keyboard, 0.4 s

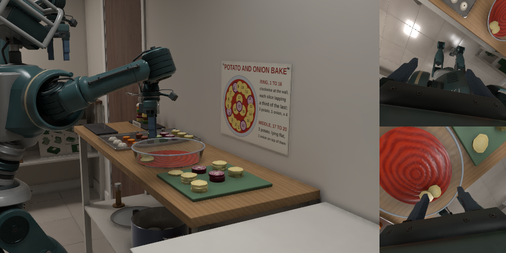R -134 305 1430, 4 99 -16, -1 -16 -99, 66. L -503 32 1565, 0 100 0, 71 0 -70, 110. Base. Camera 420, 0 19 98, 100 0 0

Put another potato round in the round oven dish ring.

R> d44 f13 s80 i6 e5 j1
